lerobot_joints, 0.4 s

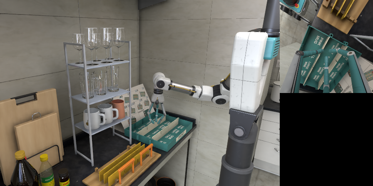R joints 28 26 -38 98 36 -102 38, 553 -199 150, 5 0 -100, 100 2 5, 22, tips 0 -17 199, 14 9 199, -16 9 199. Torso joints 548. Base. Camera -143 823 746, 60 -74 -31, -77 -63 1
{"j1.pos": 28.4, "j2.pos": 25.6, "j3.pos": -38.1, "j4.pos": 98.1, "j5.pos": 35.8, "j6.pos": -102.4, "j7.pos": 37.6, "grip.pos": 13, "thumb_x.pos": 0.0, "thumb_y.pos": -17.3, "thumb_z.pos": 199.3, "index_x.pos": 14.5, "index_y.pos": 8.7, "index_z.pos": 199.5, "middle_x.pos": -15.5, "middle_y.pos": 9.1, "middle_z.pos": 199.3, "t1.pos": 547.6, "forward.pos": 0.0, "left.pos": 0.0, "turn_left.pos": 0.0}

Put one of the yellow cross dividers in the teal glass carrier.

{"j1.pos": 32.7, "j2.pos": 15.3, "j3.pos": -44.8, "j4.pos": 95.1, "j5.pos": 33.0, "j6.pos": -106.3, "j7.pos": 45.1, "grip.pos": 13, "thumb_x.pos": 0.0, "thumb_y.pos": -16.6, "thumb_z.pos": 199.7, "index_x.pos": 14.3, "index_y.pos": 8.7, "index_z.pos": 199.2, "middle_x.pos": -15.4, "middle_y.pos": 9.0, "middle_z.pos": 199.4, "t1.pos": 547.2, "forward.pos": 0.0, "left.pos": 0.0, "turn_left.pos": 0.0}
